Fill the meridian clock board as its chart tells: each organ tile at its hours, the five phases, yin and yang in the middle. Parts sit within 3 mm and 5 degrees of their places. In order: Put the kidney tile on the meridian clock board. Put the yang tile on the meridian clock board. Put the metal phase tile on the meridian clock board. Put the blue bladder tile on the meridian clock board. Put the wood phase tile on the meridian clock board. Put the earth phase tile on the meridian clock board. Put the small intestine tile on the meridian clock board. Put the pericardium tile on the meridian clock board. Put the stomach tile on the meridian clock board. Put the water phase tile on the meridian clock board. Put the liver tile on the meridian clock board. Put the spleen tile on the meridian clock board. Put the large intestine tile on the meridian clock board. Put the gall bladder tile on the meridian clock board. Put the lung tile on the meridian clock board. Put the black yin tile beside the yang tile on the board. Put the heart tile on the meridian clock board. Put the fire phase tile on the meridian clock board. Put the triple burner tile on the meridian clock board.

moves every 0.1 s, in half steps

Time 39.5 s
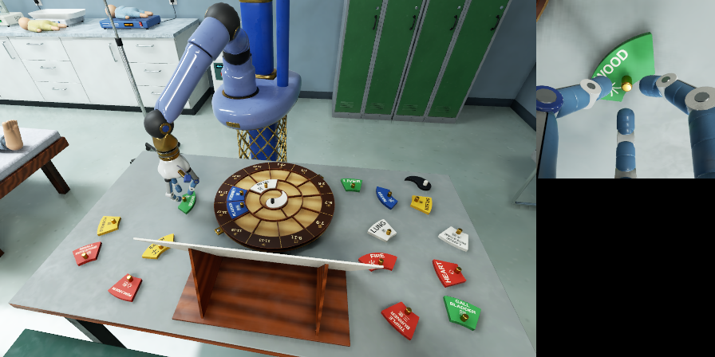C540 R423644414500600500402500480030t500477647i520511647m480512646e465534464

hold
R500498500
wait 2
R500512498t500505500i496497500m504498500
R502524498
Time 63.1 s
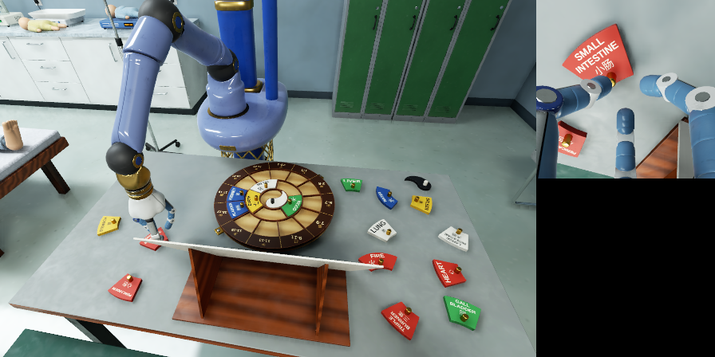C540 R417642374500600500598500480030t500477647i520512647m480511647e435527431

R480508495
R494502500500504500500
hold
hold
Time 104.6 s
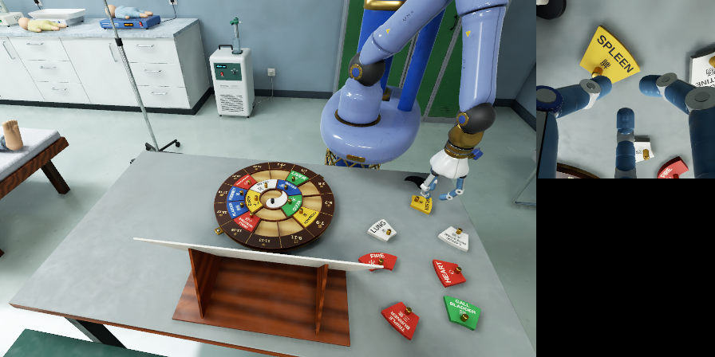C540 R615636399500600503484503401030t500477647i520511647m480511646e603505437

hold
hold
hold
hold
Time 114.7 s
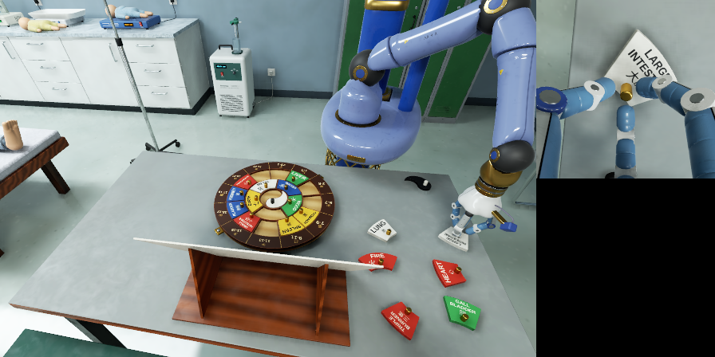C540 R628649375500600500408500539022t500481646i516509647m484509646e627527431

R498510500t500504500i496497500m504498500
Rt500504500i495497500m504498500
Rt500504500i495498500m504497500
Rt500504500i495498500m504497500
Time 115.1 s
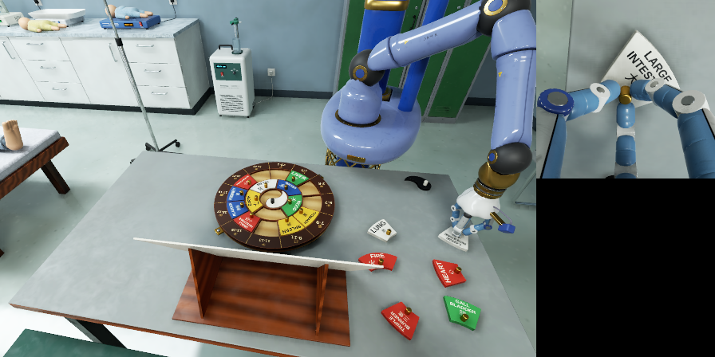C540 R628650375500600500408500539011t500486646i511506647m488507647e627527430

R500500500t500504500i495497500m504497500
Rt500501500i499499499m501500499
R500498500t500503499i495497497m505497497
R500484500t500506497i491495494m509495495
R498468500500498502500t500508496i488493493m512493494
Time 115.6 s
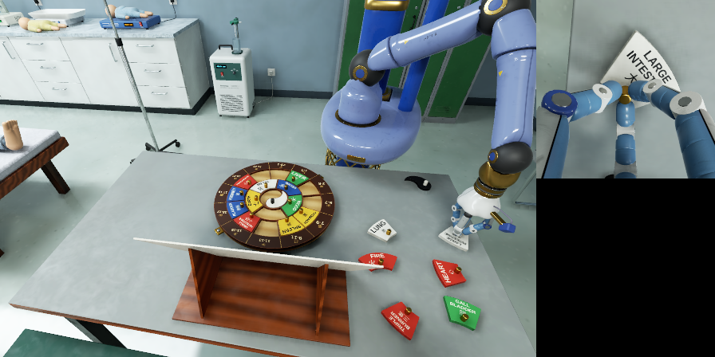C540 R628648375500600500408500539008t500488647i510506647m489506646e627527431

R485456505500492502500m511494494
R467450510500482500500
R441458519500464500500
R416470528500450500500i489494494
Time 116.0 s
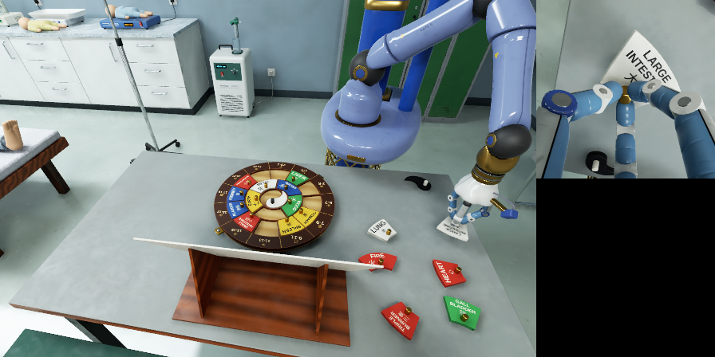C540 R620639377500600500403500525007t500488646i510505647m490506646e621518434

R396484534500438500500
R387494536500432502500
R383498536502430502500
R383500538502430502500
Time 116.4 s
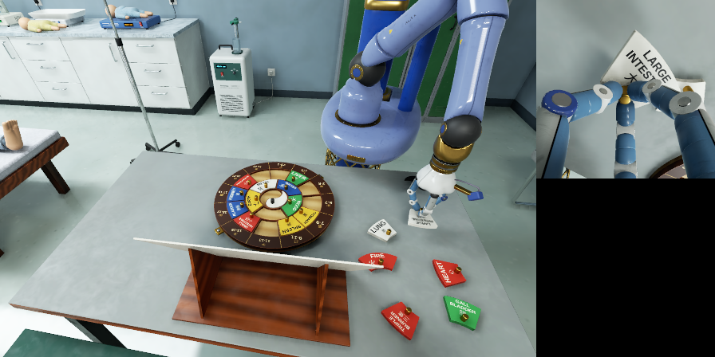C540 R597637385500600499403499477007t500488646i510505647m490506646e603508432

R383500538502430500500
R383500538500430500500
R383498536500430500500
R385498536500430502500
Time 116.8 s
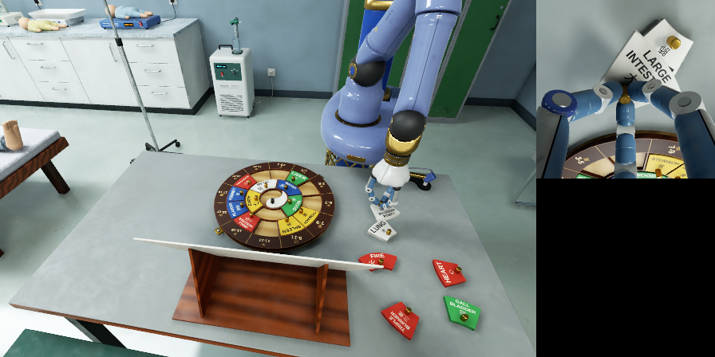C540 R572637393500600499428499431007t500488646i510505647m490506646e583503431

R385500536500430502500
R385500538502430502500
R383500536502430502500
R385500536500430500500
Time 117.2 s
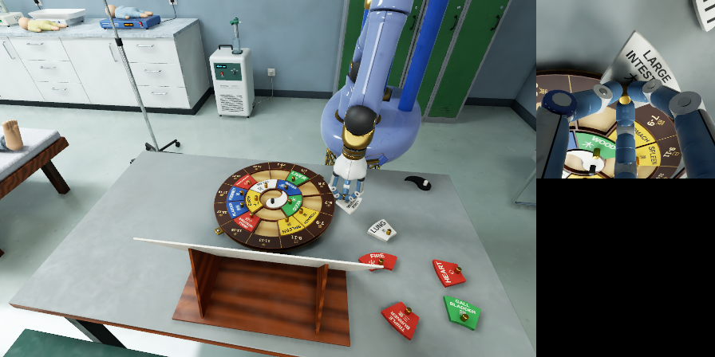C540 R546637400499600499472499404007t500488646i510505647m490506646e564502433

R393500534500436500500e426502520
R404500530500444502500
R431508521500458502500
R456518514500472502500
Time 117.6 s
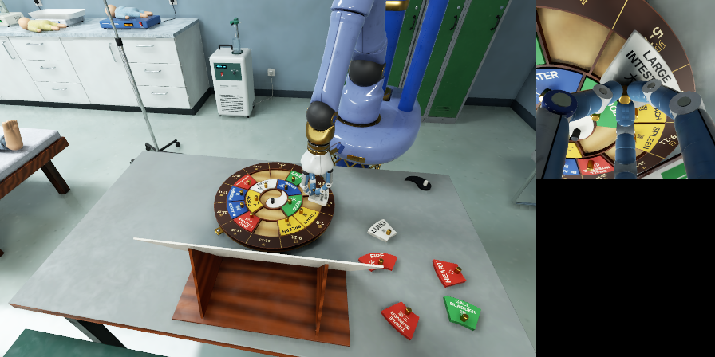C540 R526638407500600499513499401007t500488646i510505647m490506646e549503437

R479524506500486502500
R494526503
R500516502
hold
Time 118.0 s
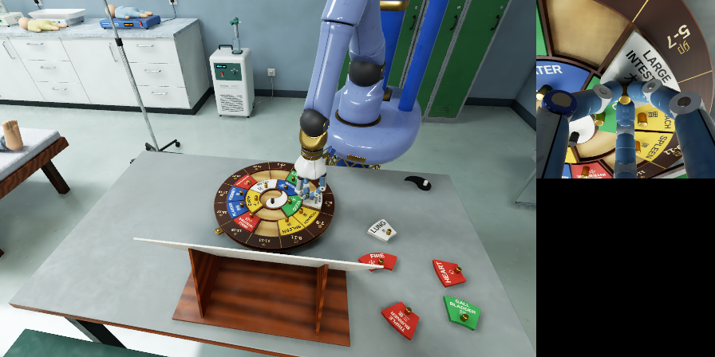C540 R523643408499600499520500402007t500488646i510505647m490506646e545506435

R500500500
hold
hold
R498504502501502496500
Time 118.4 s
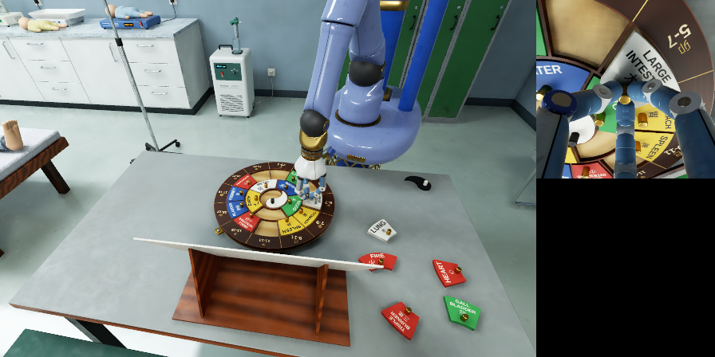C540 R523643408499600499519500402007t500488646i510505647m490506646e545506435

R498510502501502494500
R496512501501500494500
R498512500
R500512500500500500500t500508495i489495494m509494494
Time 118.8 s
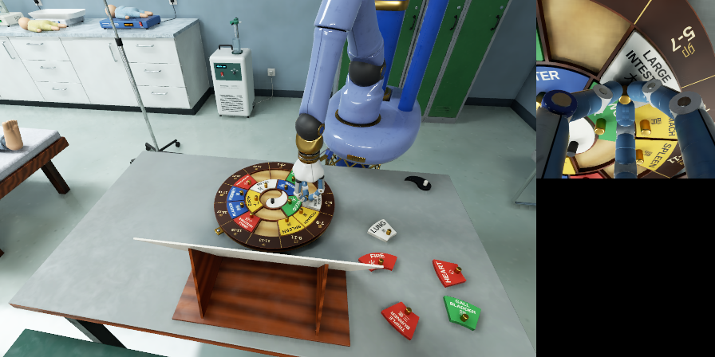C540 R523646408503600500519500402007t500488646i510505647m490506646e541509434

R500510500
R500506500
hold
hold
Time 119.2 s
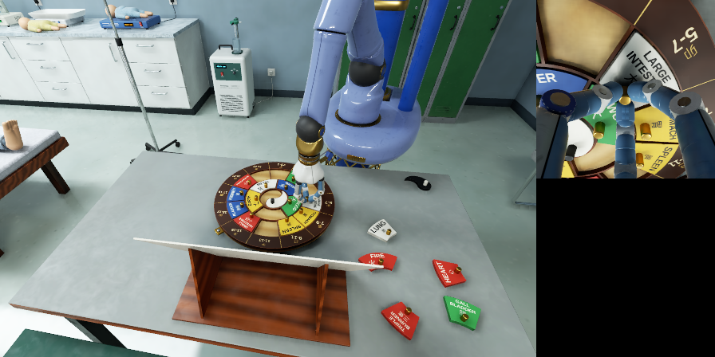C540 R523647408502600500519500402007t500488645i509506647m490506646e541510433

R500502500t500506497i492496495m507495496
Rt500502499i497499499m503498499
Rt500499500i501500500m499500500
Rt500499500i501501500m499501500
R500498500t500498500i501501500m498501500
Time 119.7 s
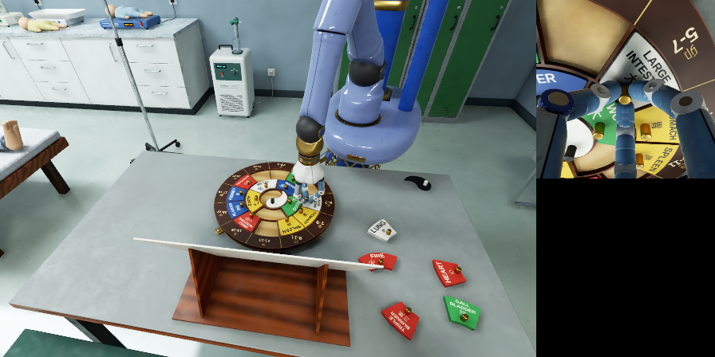C540 R523647408502600500519500402010t500486646i511506647m488506646e541510433

R500494500t500498500i502501500m498501500
R500482500t500494500i506504500m495503500
R502472500t500493500i508505500m493504500
R510472490i507504500m494504500
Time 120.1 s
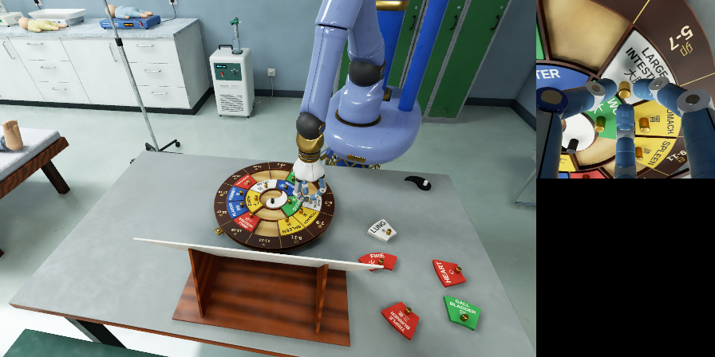C540 R523644408502600500519500402021t500481646i516509647m484509646e542507435

R521478474t500497500
R537486450500498500500t500498501
R555492435500496500500
R568496420500496500500
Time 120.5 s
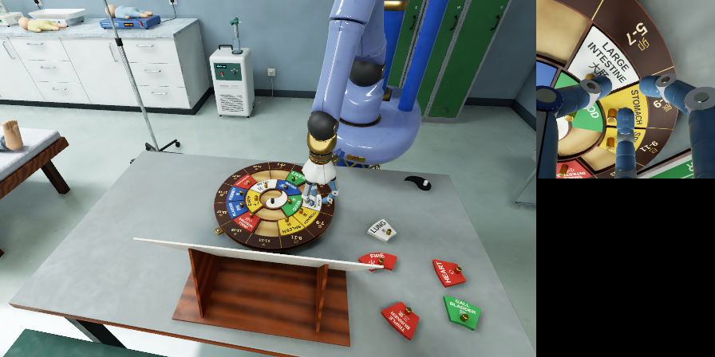C540 R531640398502600500520500402029t500477647i520511647m480511646e549506432

R573498411500494500500
R576500408
R576500408498496500500
R576500408498494500500
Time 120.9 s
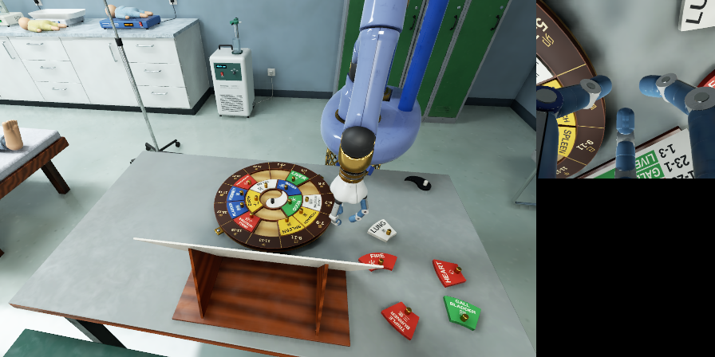C540 R547640379502600500523500403030t500477647i520511647m480511646e560511423

R576500408
R576500408500496500500
R574500409498494500500
R576500408498494500500
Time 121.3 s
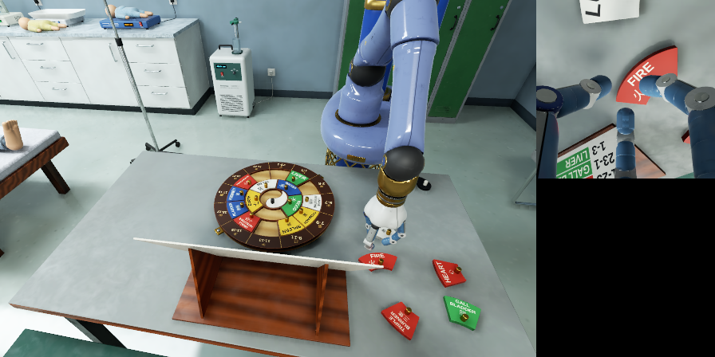C540 R564640359501600501527500404030t500477647i520511647m480511646e570518414

R577500410498496500500
R574502409498496500500
R574502409498494500500
R576504408498494500500
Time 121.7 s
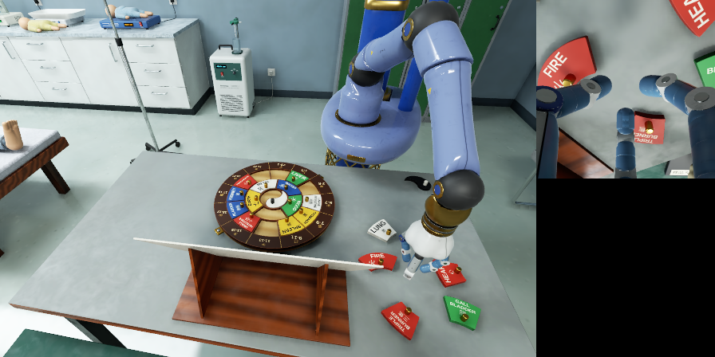C540 R581640339500600501531501405030t500477647i520511647m480511646e578531405

R574510409498496500500
R569516414498496500500
R561518423496496499500
R544516443496496499500
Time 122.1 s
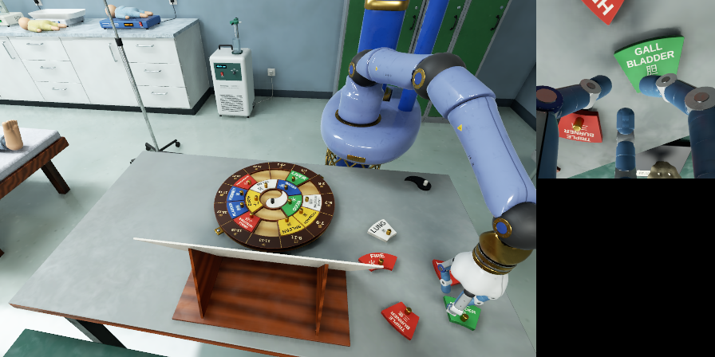C540 R596643321500600501534501406030t500477647i520511647m480511646e586553397

R528512464
R513508481
hold
hold
